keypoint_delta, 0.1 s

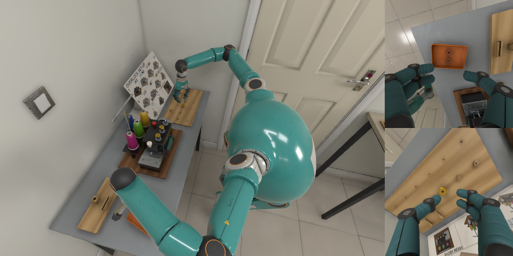R -37 815 972, 0 100 0, -78 0 -63, 29, tips 0 -24 146, 12 23 146, -12 22 147. L -176 747 250, -1 100 0, -87 -1 50, 50, tips 0 34 131, 12 -33 132, -12 -33 132. Base. Camera 918, 3 75 66, 100 -4 0

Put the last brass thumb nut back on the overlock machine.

R506525518488500507510501497t500500500i500500500m500500500 L500500500504501498496501502t500500500i500500500m500500499
